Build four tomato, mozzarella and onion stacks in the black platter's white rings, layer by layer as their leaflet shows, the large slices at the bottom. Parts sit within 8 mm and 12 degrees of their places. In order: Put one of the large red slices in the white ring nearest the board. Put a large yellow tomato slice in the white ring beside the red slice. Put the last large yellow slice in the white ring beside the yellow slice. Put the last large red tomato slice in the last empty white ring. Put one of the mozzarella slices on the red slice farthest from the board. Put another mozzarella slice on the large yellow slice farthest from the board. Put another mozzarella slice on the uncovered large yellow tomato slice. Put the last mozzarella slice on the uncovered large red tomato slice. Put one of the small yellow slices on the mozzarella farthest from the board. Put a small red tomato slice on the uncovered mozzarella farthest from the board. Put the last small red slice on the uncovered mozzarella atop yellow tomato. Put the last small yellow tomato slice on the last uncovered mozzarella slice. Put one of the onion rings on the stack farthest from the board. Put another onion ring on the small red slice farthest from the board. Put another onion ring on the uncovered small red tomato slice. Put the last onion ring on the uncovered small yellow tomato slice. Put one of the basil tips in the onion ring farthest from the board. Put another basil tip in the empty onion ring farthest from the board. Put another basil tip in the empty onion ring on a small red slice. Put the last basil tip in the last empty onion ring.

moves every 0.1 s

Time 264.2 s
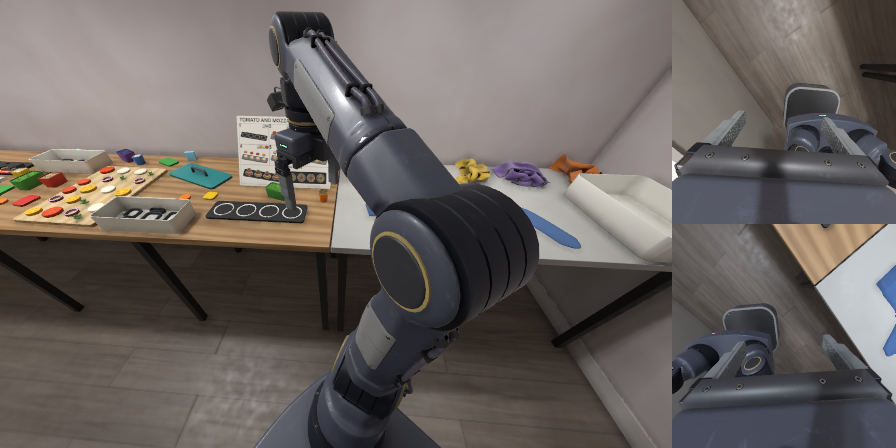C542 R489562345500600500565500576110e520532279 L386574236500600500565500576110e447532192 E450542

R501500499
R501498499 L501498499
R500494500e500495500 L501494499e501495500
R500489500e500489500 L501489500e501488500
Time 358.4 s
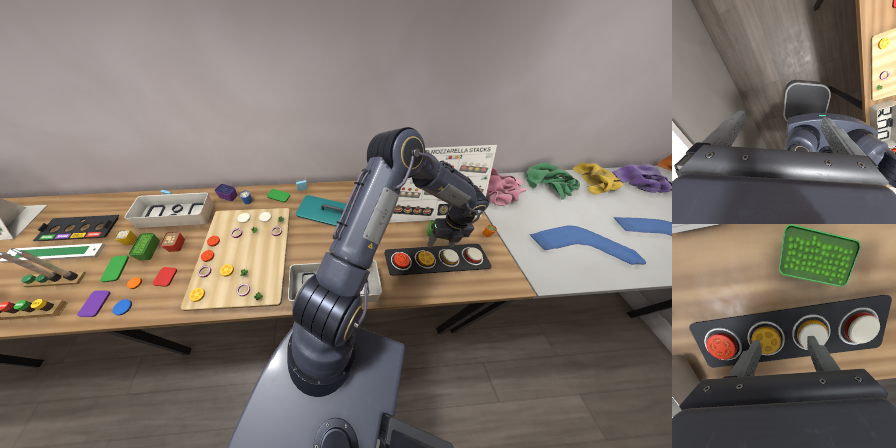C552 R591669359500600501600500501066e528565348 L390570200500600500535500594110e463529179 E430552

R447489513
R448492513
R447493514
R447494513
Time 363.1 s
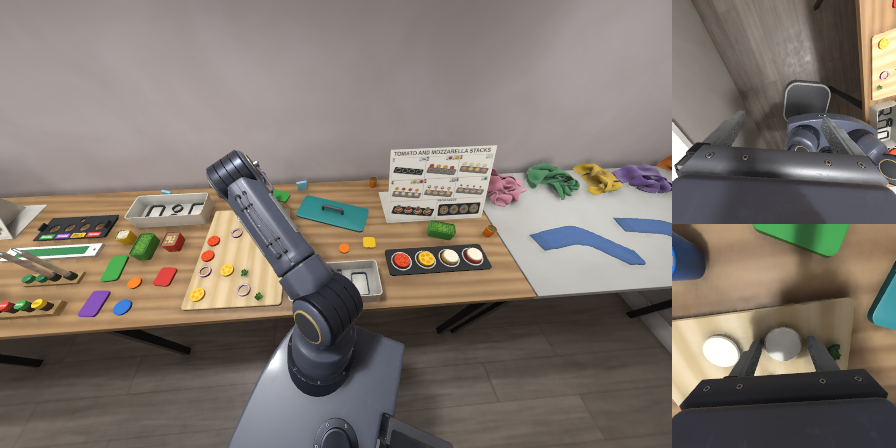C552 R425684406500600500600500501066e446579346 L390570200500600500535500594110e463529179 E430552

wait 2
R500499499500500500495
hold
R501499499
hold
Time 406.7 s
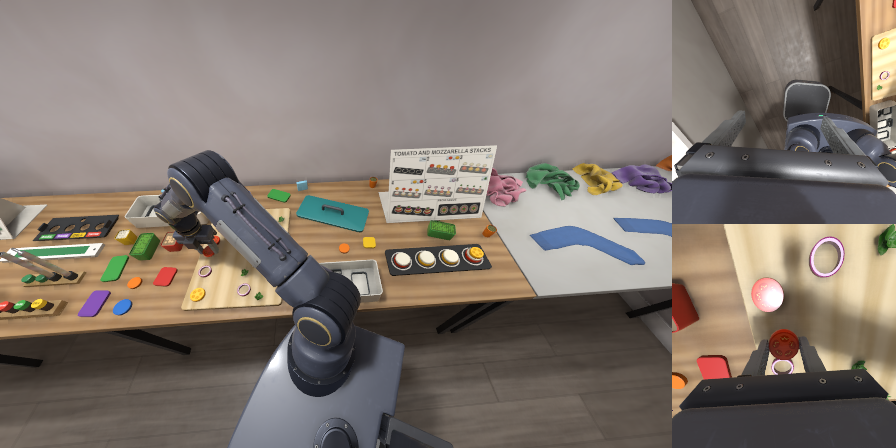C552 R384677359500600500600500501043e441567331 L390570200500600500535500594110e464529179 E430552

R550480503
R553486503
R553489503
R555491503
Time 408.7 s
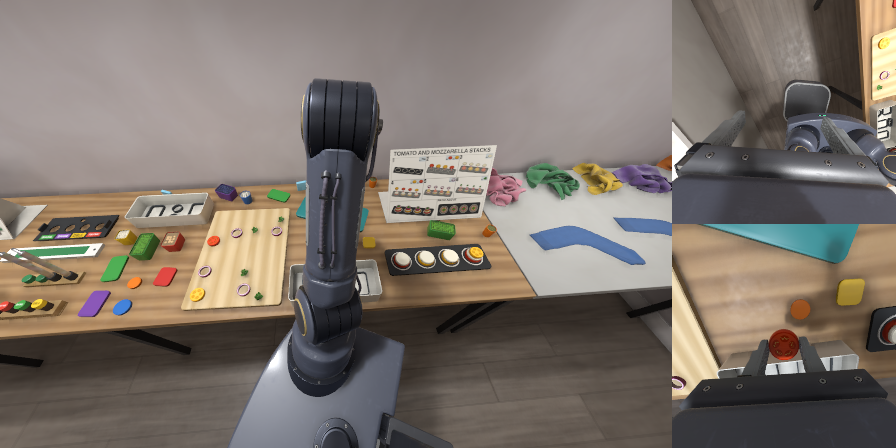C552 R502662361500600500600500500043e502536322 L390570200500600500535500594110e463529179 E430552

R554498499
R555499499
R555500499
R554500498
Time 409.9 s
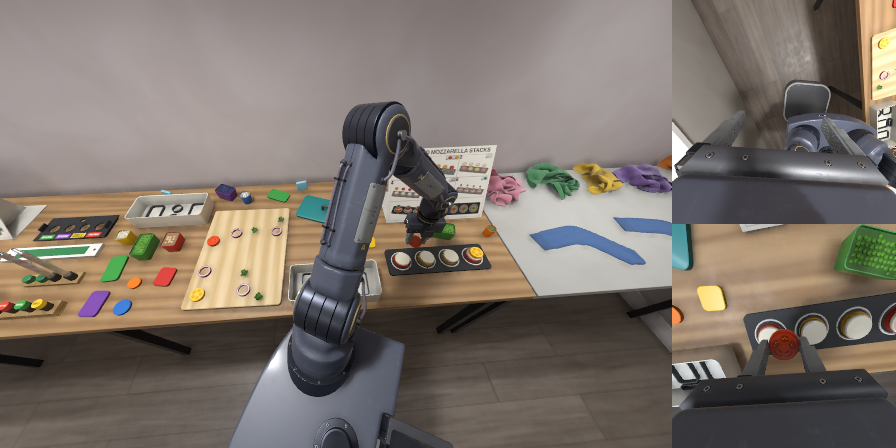C552 R572663358500600499600500501043e518551340 L390570200500600500535500594110e463529179 E430552

R555503495
R554505495
R552506495
R547507496
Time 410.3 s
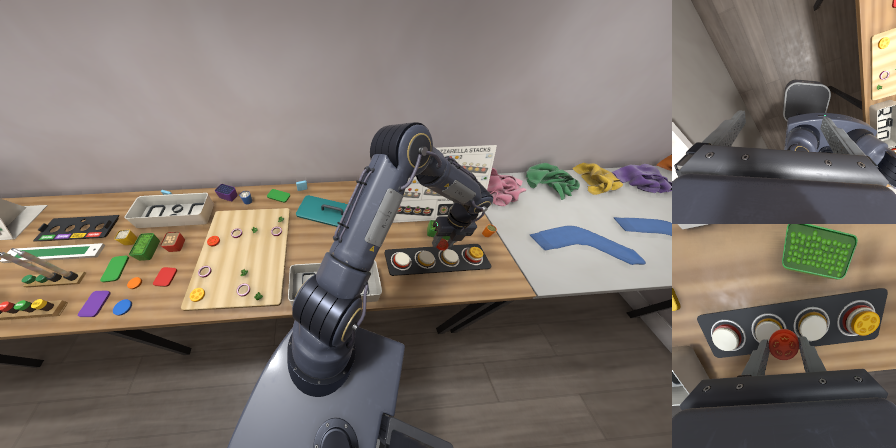C552 R596665356500600499600500501043e533563343 L390570200500600500535500594110e462529179 E430552

R538509496
R525512497
R513513498
R504508499
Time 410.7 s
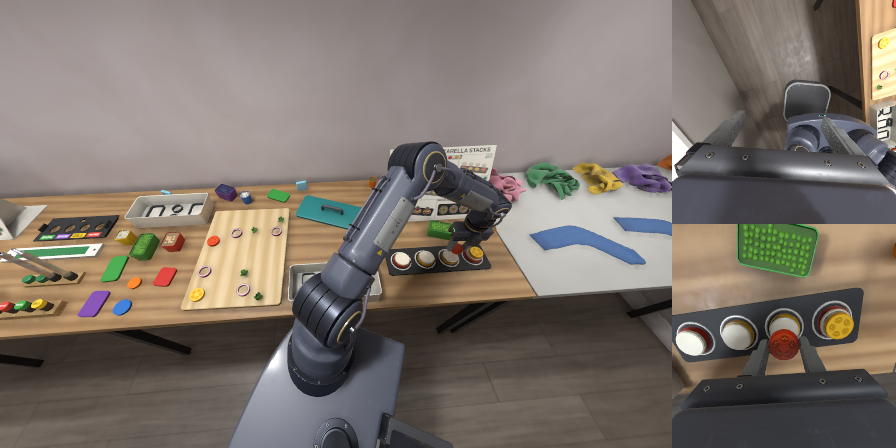C552 R608671355500600499600500501043e541571344 L390570200500600500535500594110e462529179 E430552

hold
hold
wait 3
R499499499
R498499499
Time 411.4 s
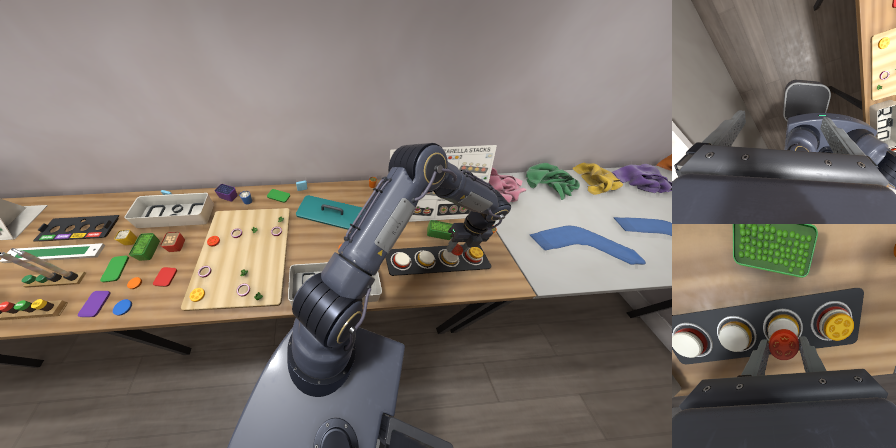C552 R608671355500600500600500501043e542572344 L390570200500600500535500594110e462529179 E430552

hold
hold
hold
R500506499
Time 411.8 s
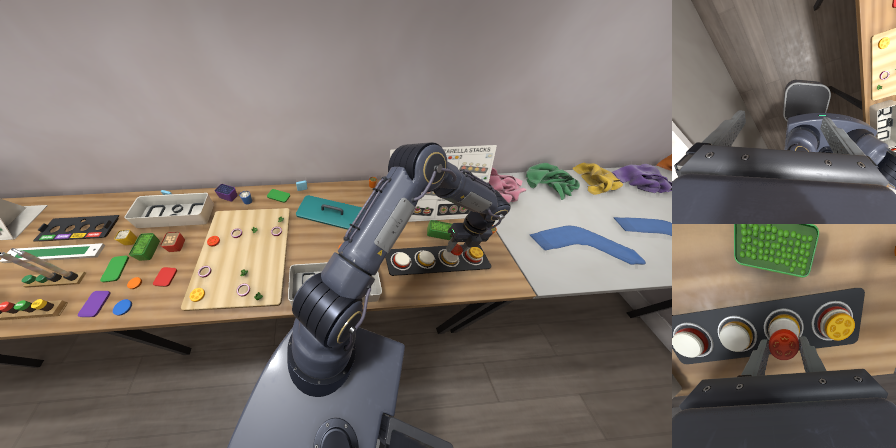C552 R608671355500600500600500501043e542572344 L390570200500600500535500594110e462529179 E430552

R500512500
R500517500
R500517500
R499513499
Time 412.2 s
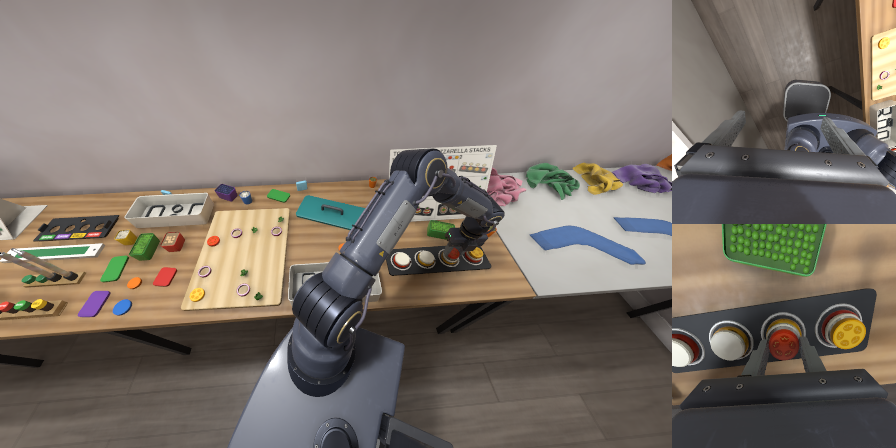C552 R608679355500600499600500501043e543575345 L390570200500600500535500594110e462529179 E430552

R499507499501500500516
R499503499
hold
hold
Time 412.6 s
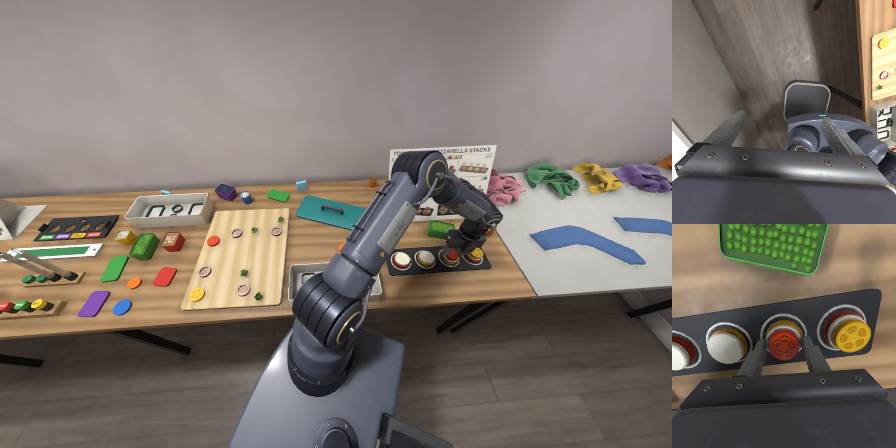C552 R608680355500600500600500501058e544577345 L390570200500600500535500594110e462529179 E430552

hold
hold
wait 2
R498490499
R494481500
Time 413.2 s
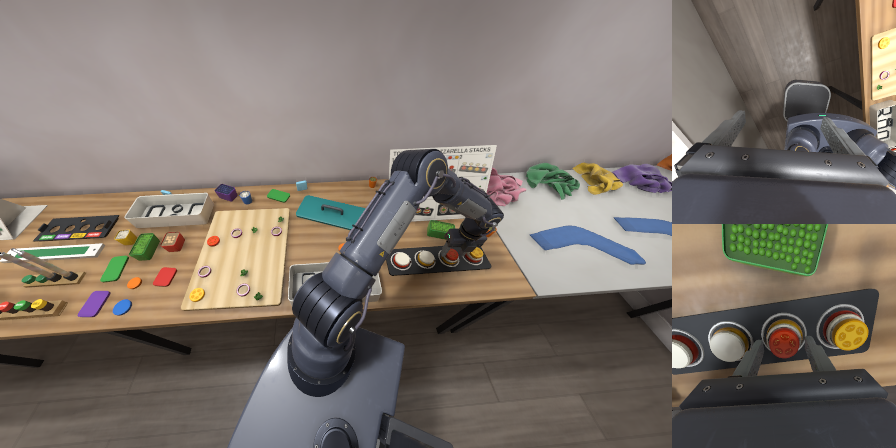C552 R607678355500600500600500501059e544576345 L390570200500600500535500594110e462529179 E430552

R481476501
R467477502
R456481503
R449485503
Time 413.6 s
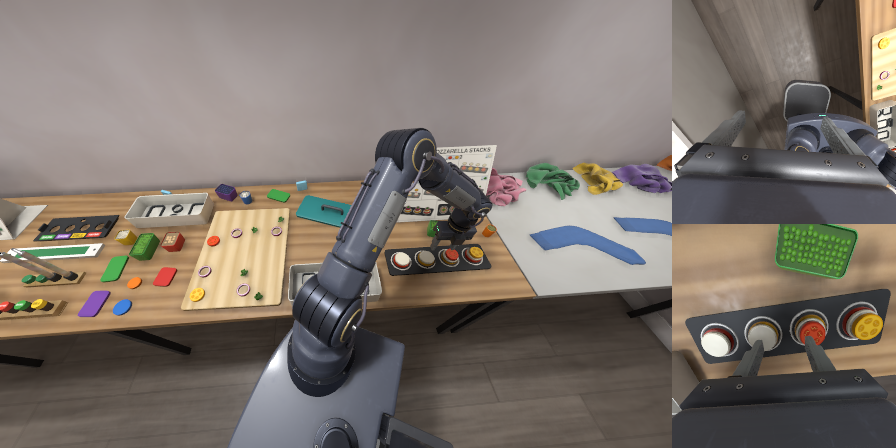C552 R592669356500600501600500501059e534564344 L390570200500600500535500594110e463529179 E430552

R445489503
R444491503
R444493504
R445494504
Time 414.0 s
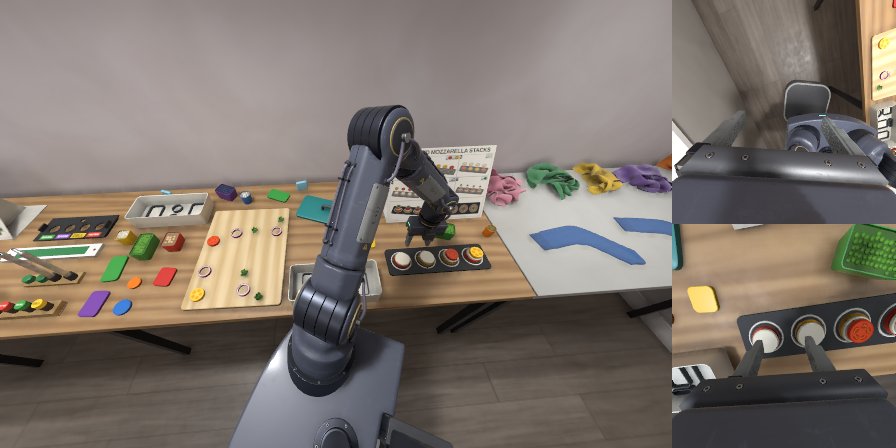C552 R569666358500600501600500501059e519552340 L390570200500600500535500594110e463529179 E430552

R445494503
R446495503
R444496504
R446497503
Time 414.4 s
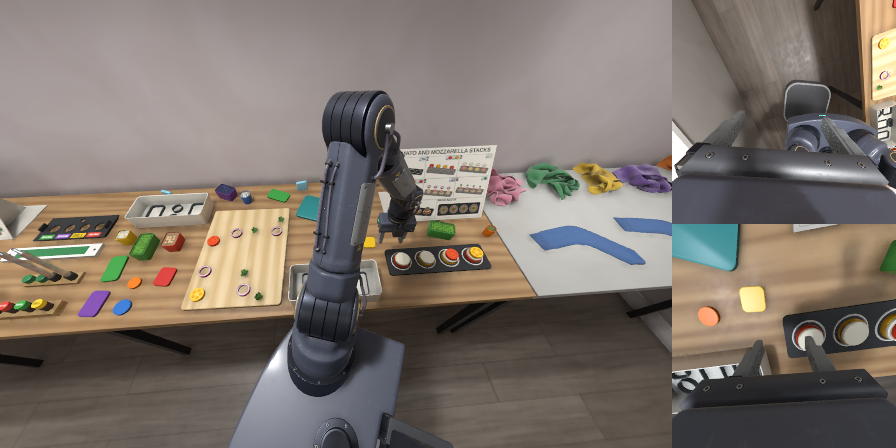C552 R545664360500600500600500501059e509543333 L390570200500600500535500594110e463529179 E430552

R444497503
R445497503
R446497504
R446498504
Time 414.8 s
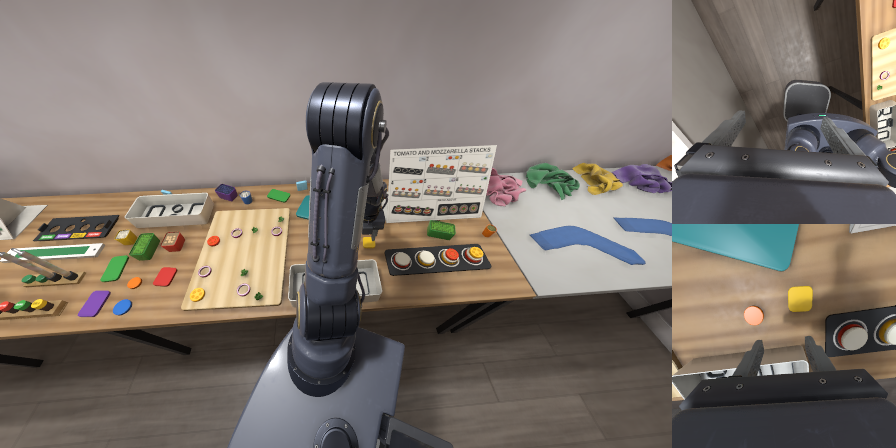C552 R524663362500600500600500501059e503538326 L390570200500600500535500594110e463529179 E430552

R445499504
R445499504
R445498503
R447499503
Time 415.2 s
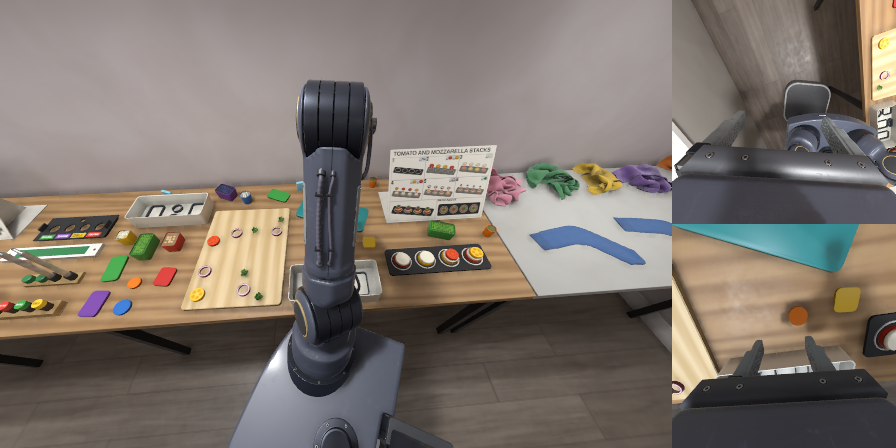C552 R498663365500600501600500501059e499537324 L390570200500600500535500594110e463529179 E430552

R447500503
R444500504
R444500504
R446500504
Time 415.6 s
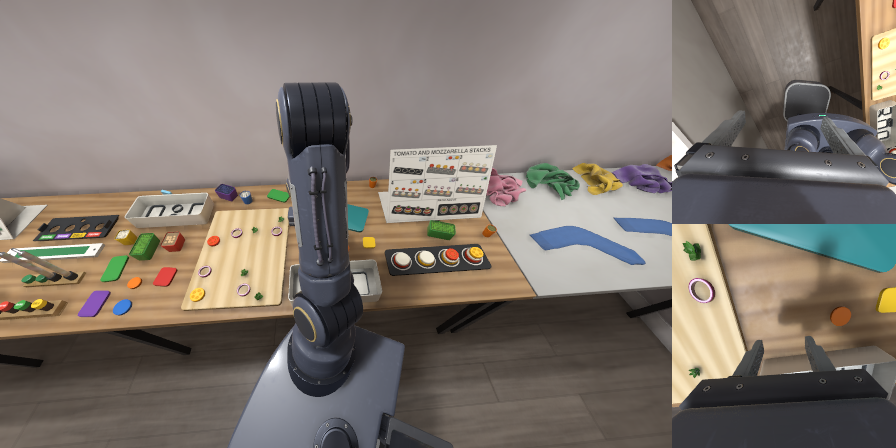C552 R474663367500600500600500501059e492538327 L390570200500600500535500594110e463529179 E430552

R446500503
R446501504
R445501504
R445501504
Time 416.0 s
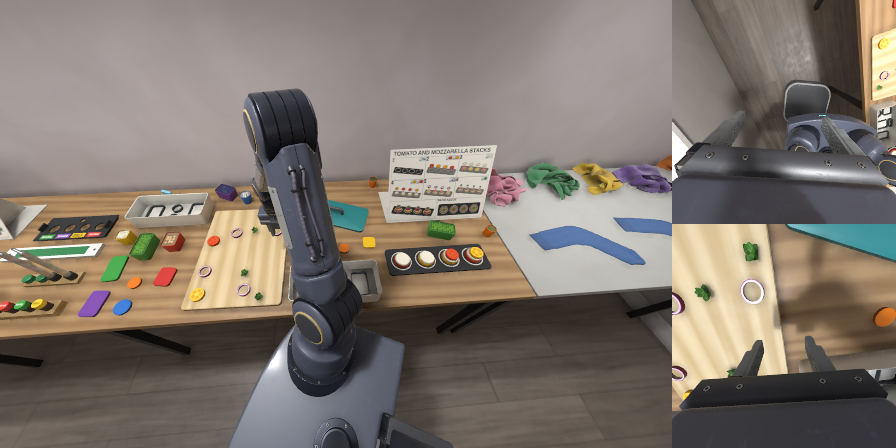C552 R450664369500600500600500501059e480542330 L390570200500600500535500594110e463529179 E430552

R446502503
R445502503
R447503504
R445503504
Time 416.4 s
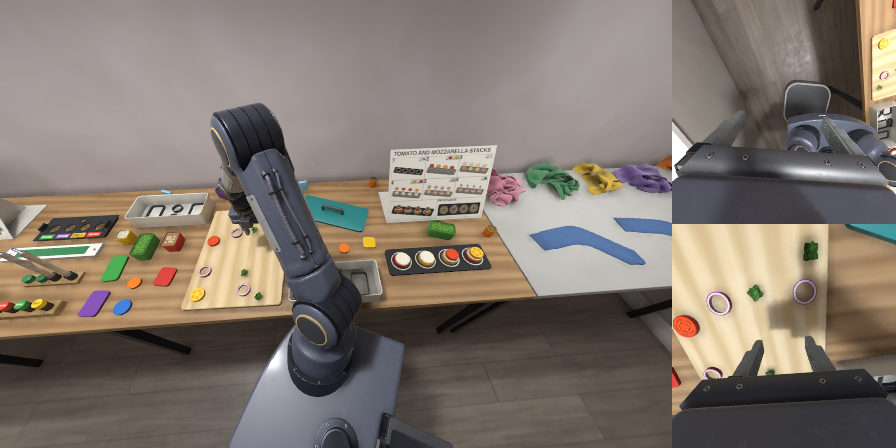C552 R426665371500600500600500501059e465548332 L390570200500600500535500594110e463529179 E430552

R447504504
R447505504500500500500
R445506503
R446507503
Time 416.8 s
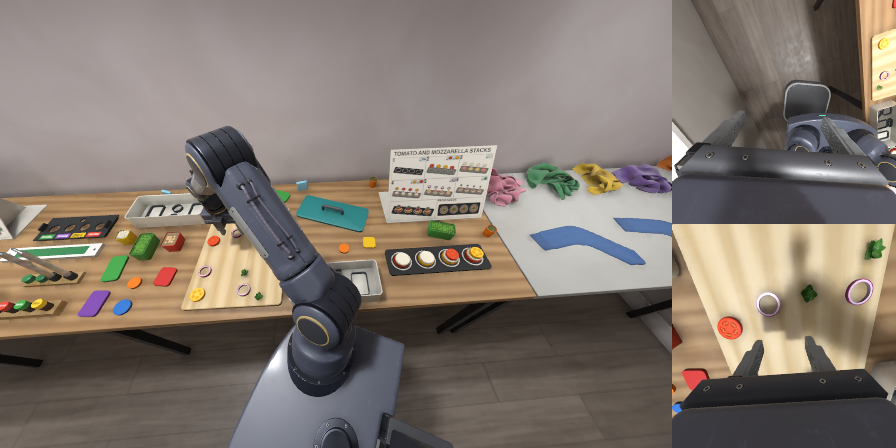C552 R403668373501600500600499500059e451558333 L390570200500600500535500594110e463529179 E430552

R447510504
R450513504
R458517503
R468521502
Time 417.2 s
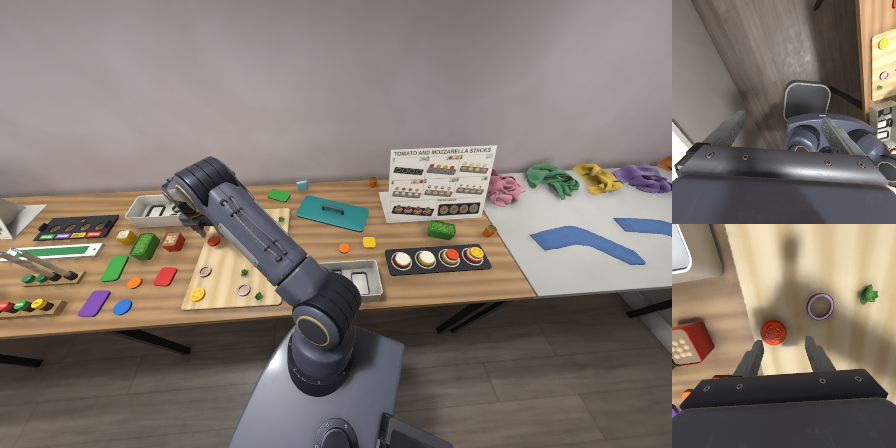C552 R383674375501600500600499501059e437574334 L390570200500600500535500594110e464529179 E430552

R483521502
R494517501
R500509500
hold
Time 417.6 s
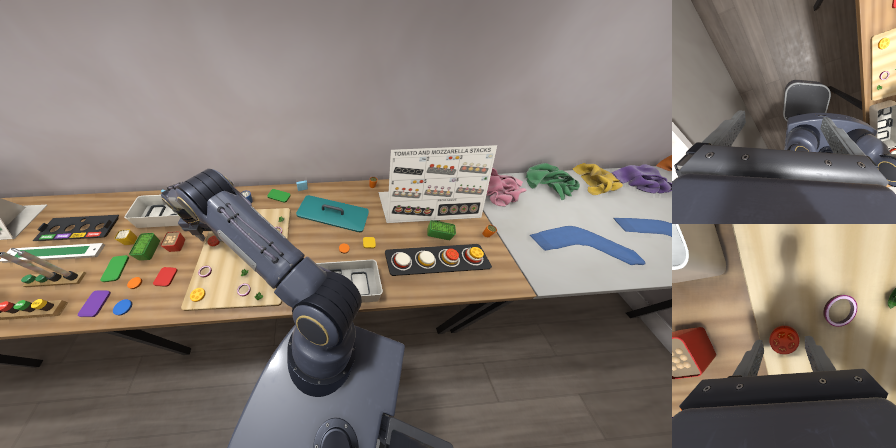C552 R379681375501600500600499501059e434582335 L390570200500600500535500594110e464529179 E430552

hold
hold
R500499500
R500500500
R501504500
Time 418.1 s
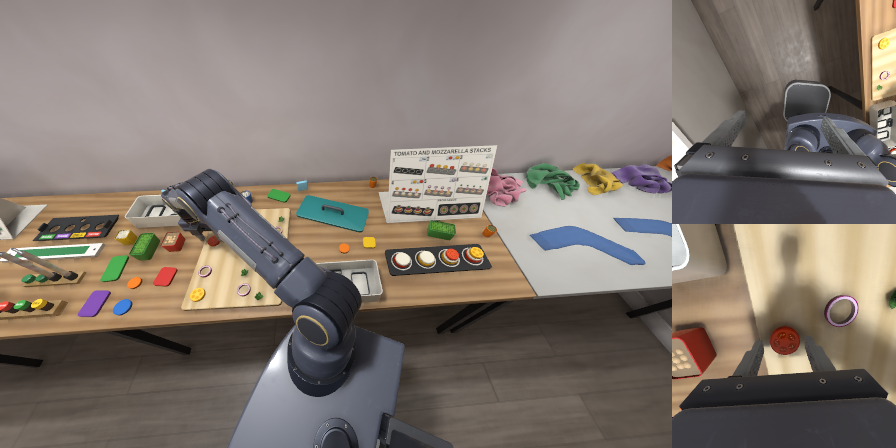C552 R379681375500600500600500501059e433582335 L390570200500600500535500594110e464529179 E430552

R502508499
R502509499
R502506499
hold
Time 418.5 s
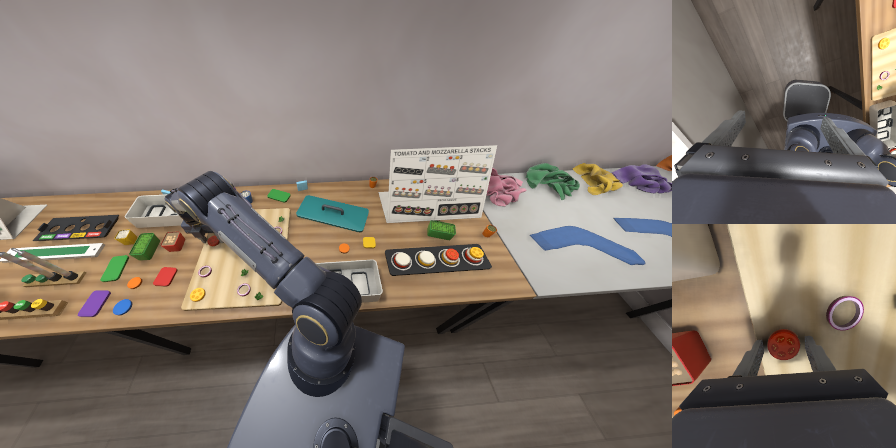C552 R380684375500600500600500501059e433584335 L390570200500600500535500594110e464529179 E430552

hold
R500499500500500500495
hold
hold
hold
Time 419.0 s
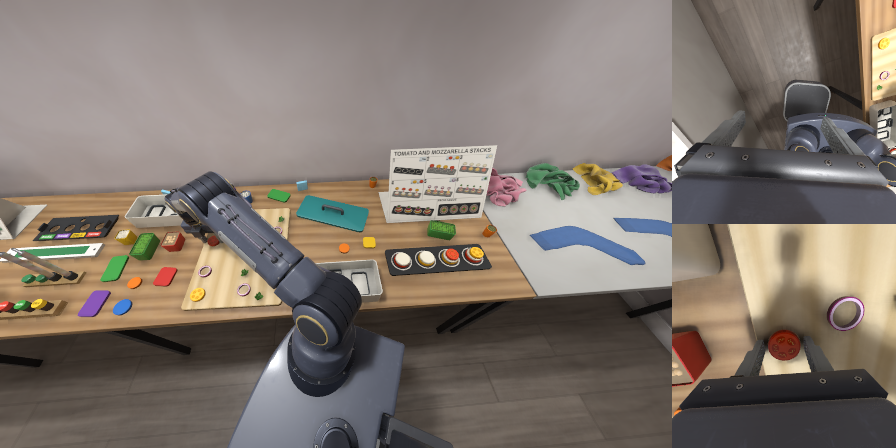C552 R380684375500600500600500501054e433584335 L390570200500600500535500594110e464529179 E430552

R501499499500500500495
hold
R501499499500500501495
hold
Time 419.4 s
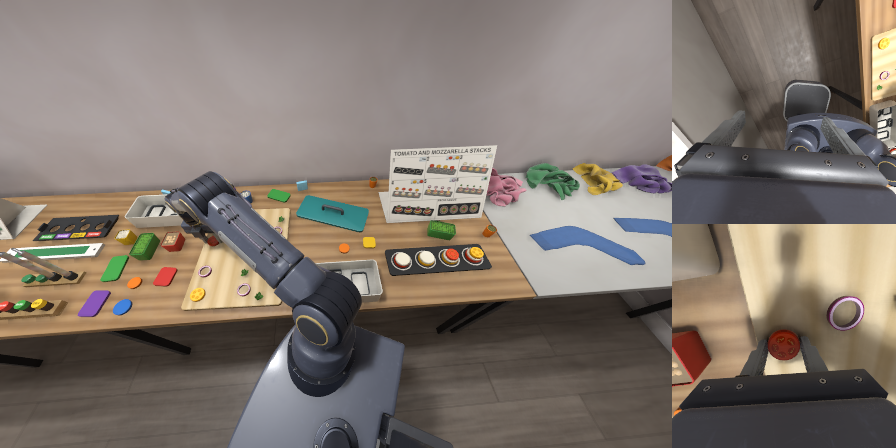C552 R380684375500600500600500501046e433584335 L390570200500600500535500594110e464529179 E430552

R501499500500500500496
hold
hold
hold
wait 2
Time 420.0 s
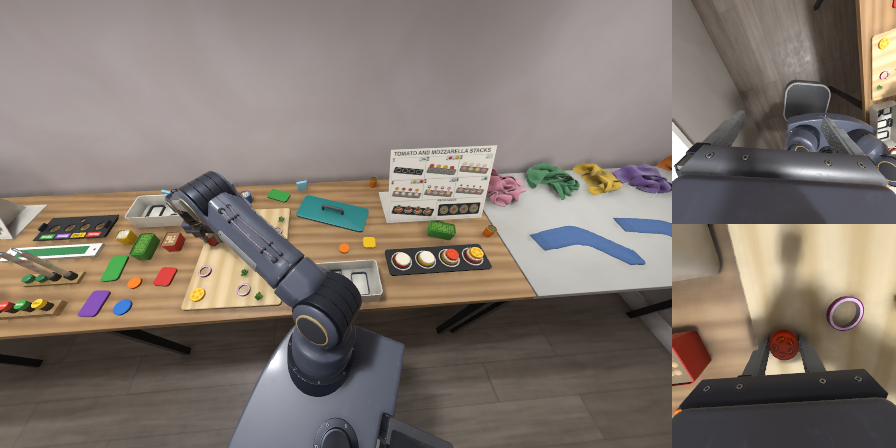C552 R380684375500600500600500501043e433584335 L390570200500600500535500594110e464529179 E430552

hold
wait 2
R502490499
R505480499
R515472498
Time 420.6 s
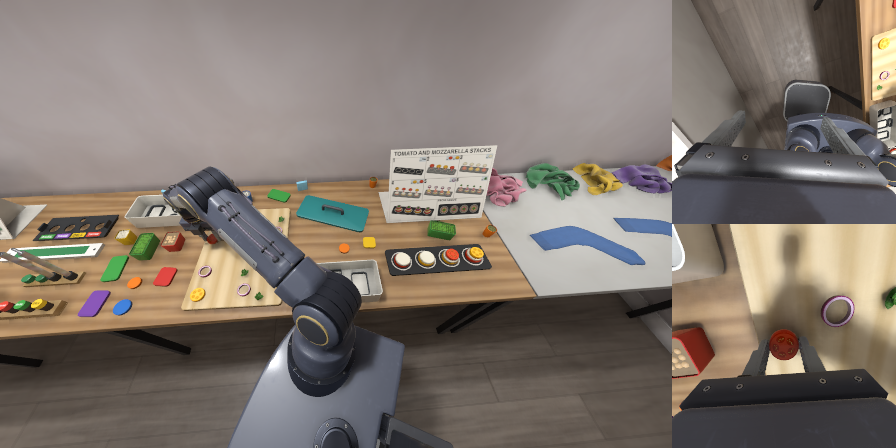C552 R381679375500600500600500501043e434581335 L390570200500600500535500594110e464529179 E430552

R528472497
R541474496
R550480495
R553485494
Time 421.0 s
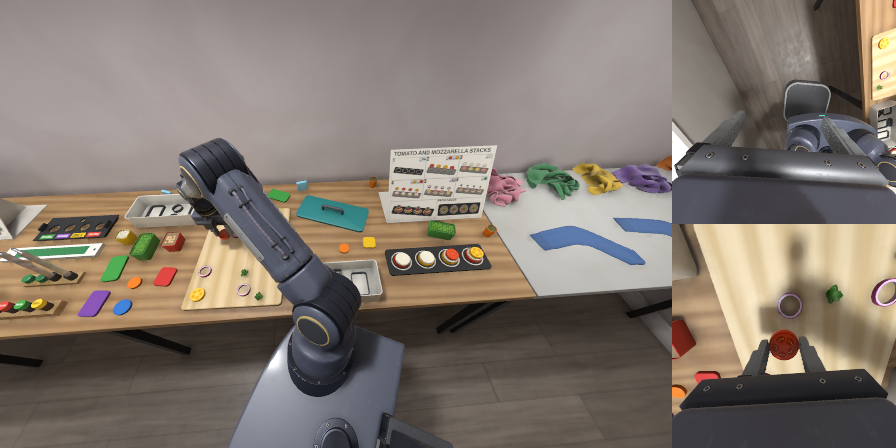C552 R399670373500600500600500501043e445564334 L390570200500600500535500594110e464529179 E430552

R554489494
R555491494
R555492495
R555493495
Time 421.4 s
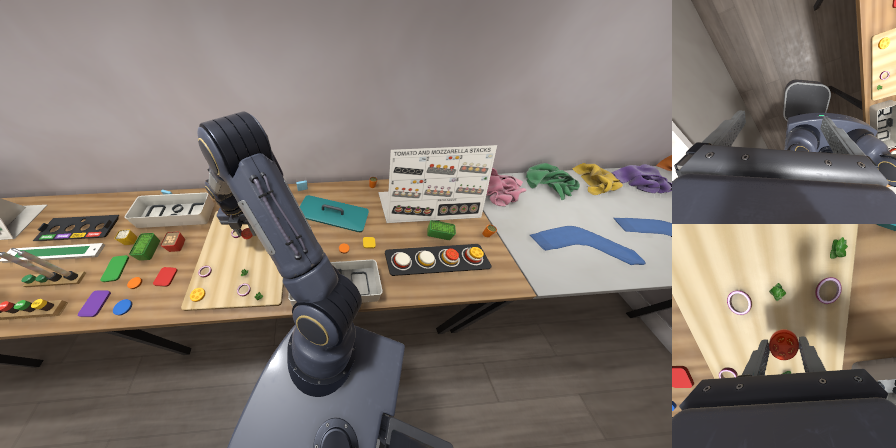C552 R422666371500600500600500501043e459552333 L390570200500600500535500594110e463529179 E430552

R556494494
R555494494
R555495494
R555496494
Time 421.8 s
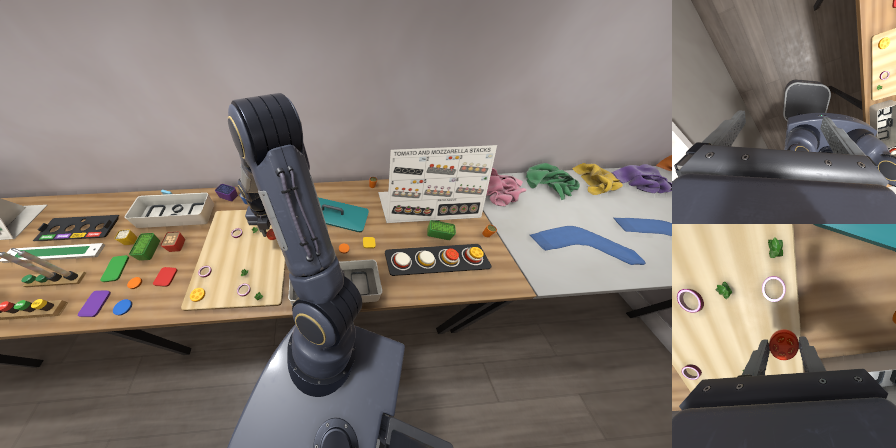C552 R446664368500600500600500501043e474544331 L390570200500600500535500594110e463529179 E430552

R555496494
R555496494
R554497494
R555497494
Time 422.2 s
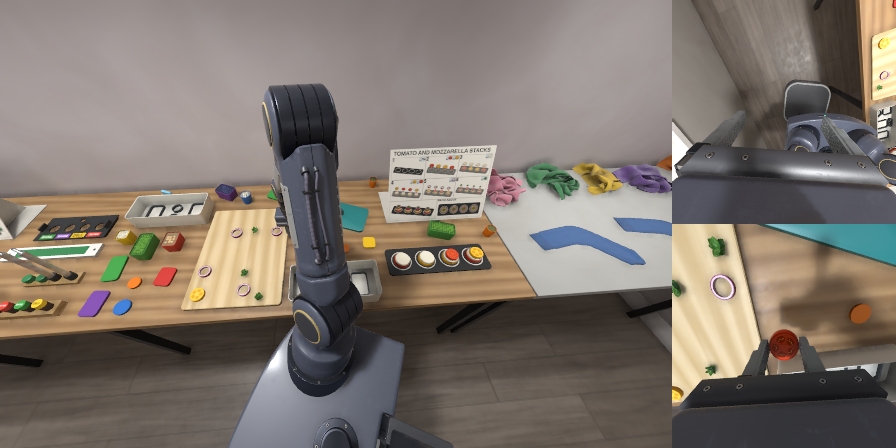C552 R469663366500600500600500501043e487539328 L390570200500600500535500594110e463529179 E430552

R555497494
R556498495
R555499495
R555499494
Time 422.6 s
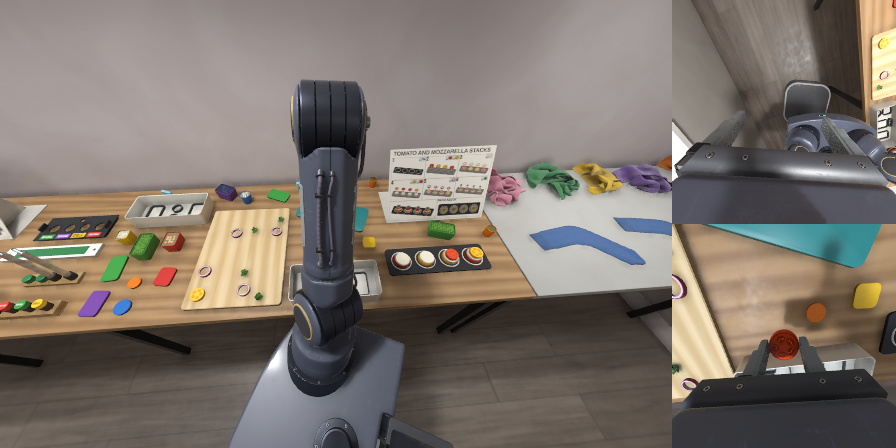C552 R493662363500600500600500501043e497537324 L390570200500600500535500594110e463529179 E430552

R554499494
R555499495500500500500
R556499494
R555499494
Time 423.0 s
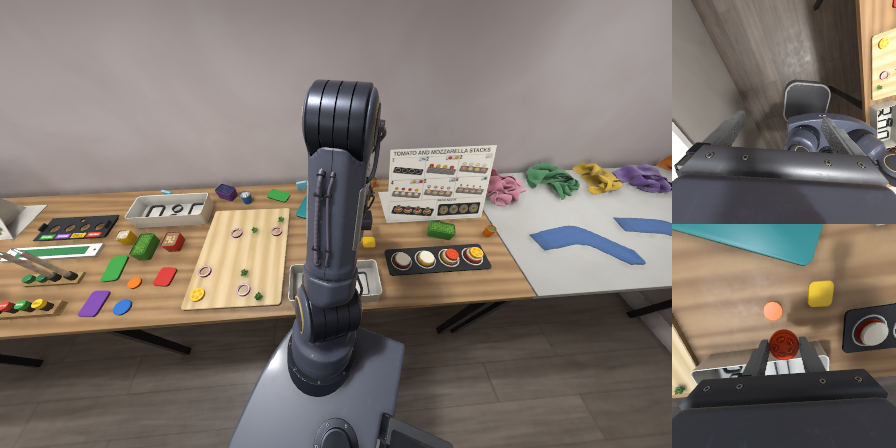C552 R517662361499600500600501500043e502536323 L390570200500600500535500594110e463529179 E430552

R555500495
R554501495
R555501495
R556502494
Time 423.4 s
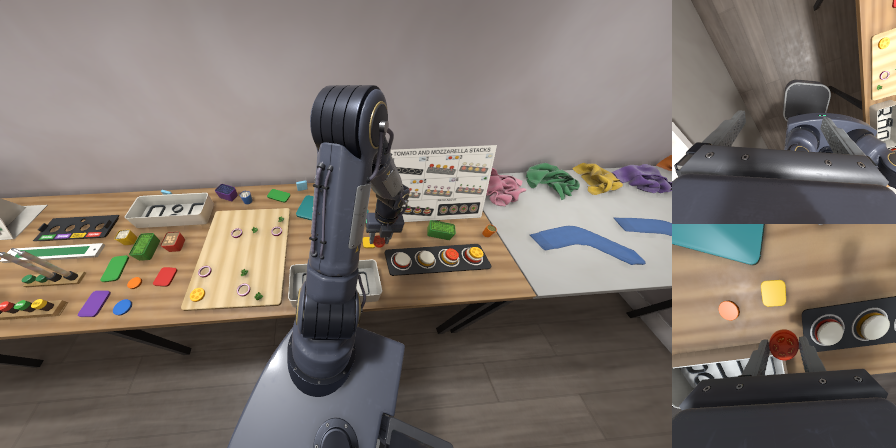C552 R541663358500600500600500500043e505540329 L390570200500600500535500594110e463529179 E430552

R554502494
R555502494
R555503495
R555505495
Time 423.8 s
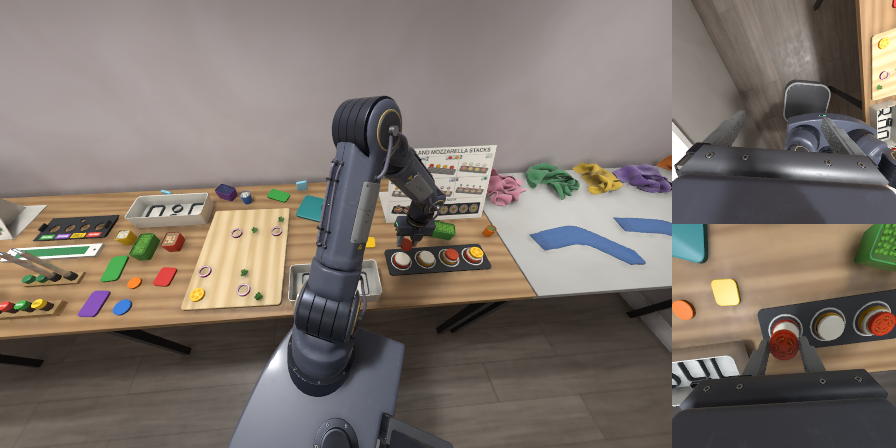C552 R564664356500600500600500501043e513547337 L390570200500600500535500594110e463529179 E430552

R553506494
R548508494
R539510496
R525512497
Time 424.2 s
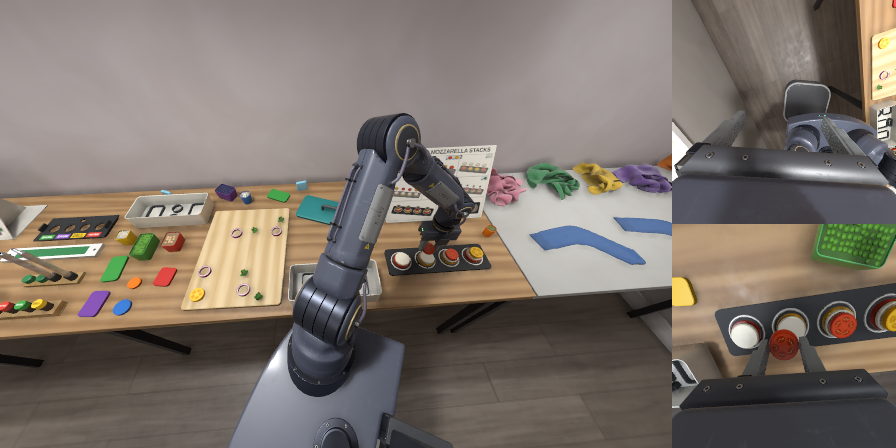C552 R583668354500600499600500501043e524557343 L390570200500600500535500594110e462529179 E430552

R513512498
R504508499
hold
hold
hold
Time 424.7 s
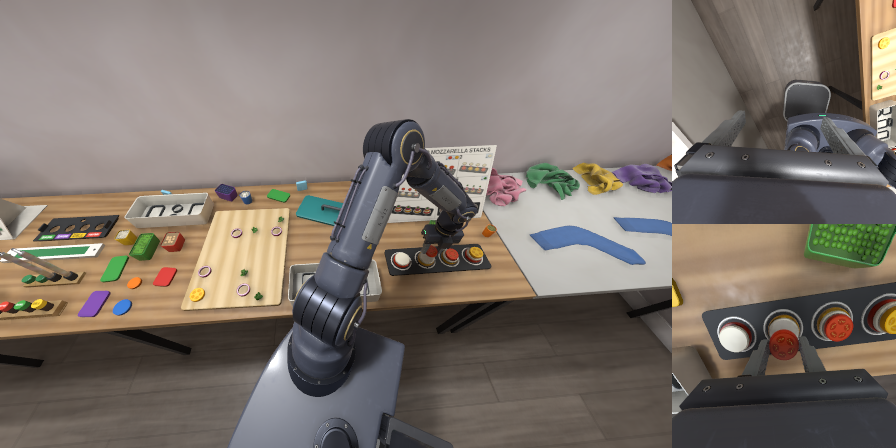C552 R585671353500600500600500501043e527561345 L390570200500600500535500594110e463529179 E430552

R500505500
R499511499
R499516499
R499517499
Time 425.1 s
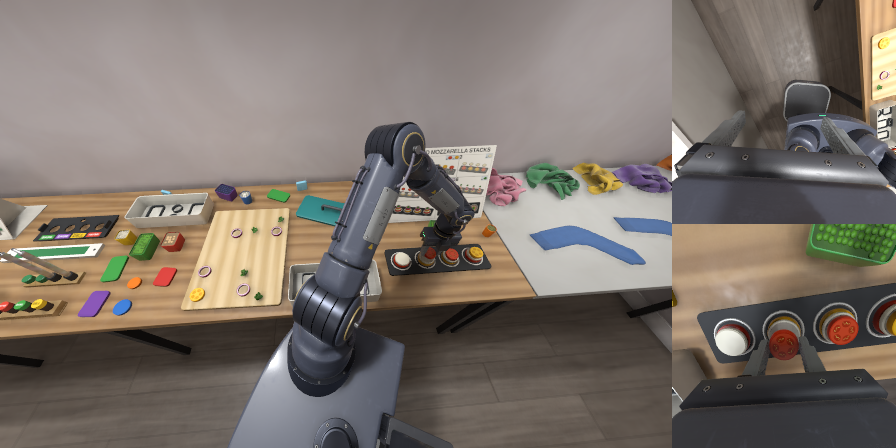C552 R585676353500600500600500501043e529563346 L390570200500600500535500594110e463529179 E430552

R500513500
R500507499501500500516
R500502499
hold
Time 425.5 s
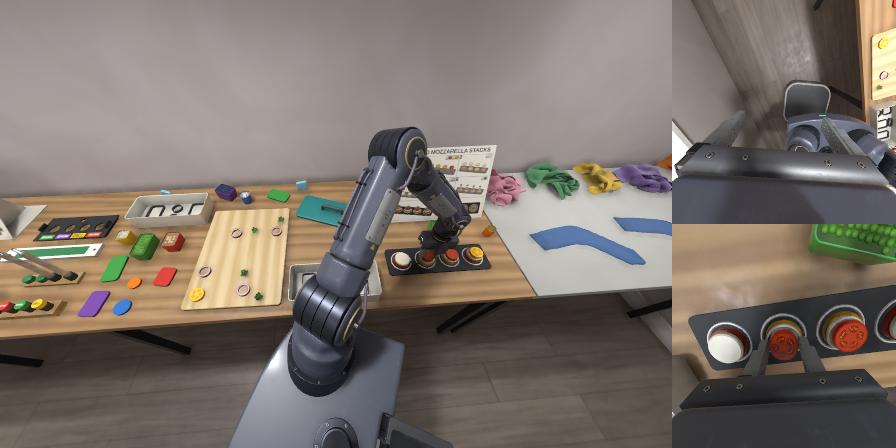C552 R585680353500600500600500501043e531565347 L390570200500600500535500594110e463529179 E430552

hold
hold
hold
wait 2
R498490500
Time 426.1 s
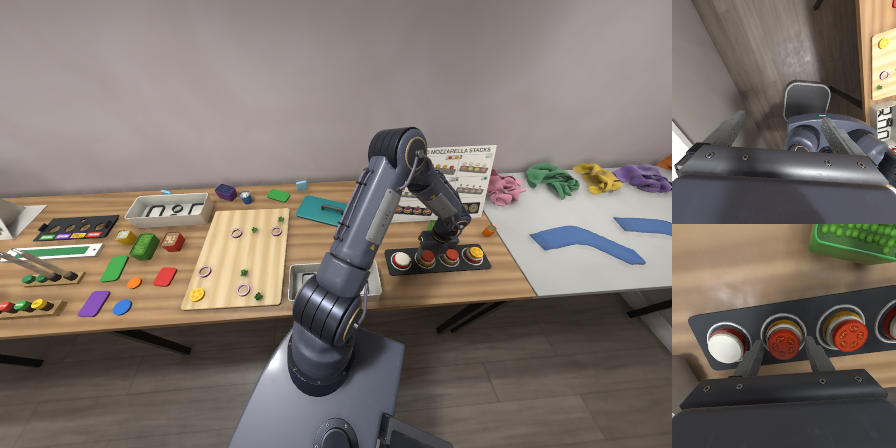C552 R585680353500600500600500501059e531565347 L390570200500600500535500594110e463529179 E430552

R493481501
R481477504
R467478506
R455481509500499500500
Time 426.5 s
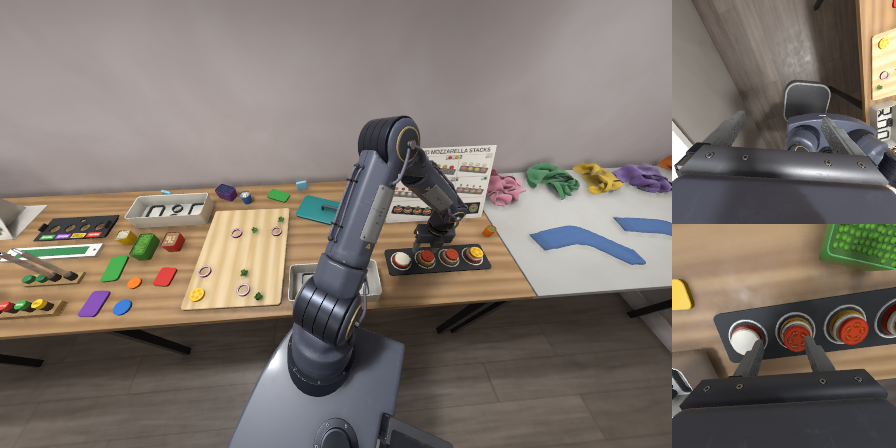C552 R577671355500600501600500501059e523557344 L390570200500600500535500594110e463529179 E430552

R448485509
R446489508499499500500
R446491507
R445493506500499500500
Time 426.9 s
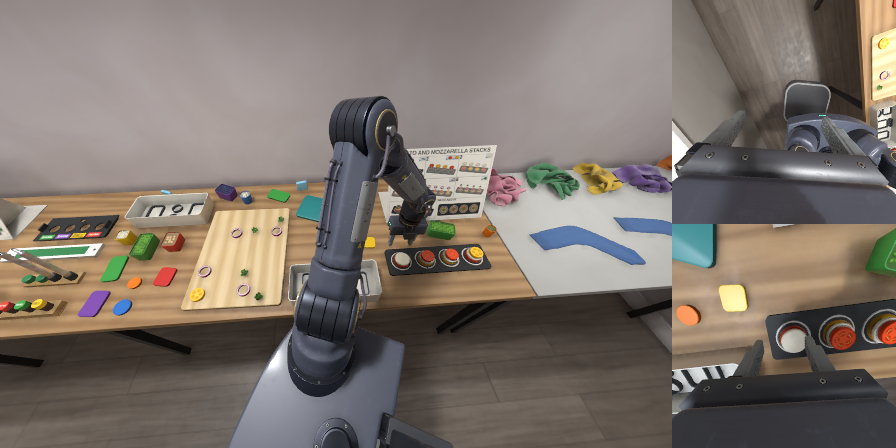C552 R554666360500600500600500502059e510547337 L390570200500600500535500594110e463529179 E430552

R445495505
R444495504500499501500
R444495503500498501500
R444496501
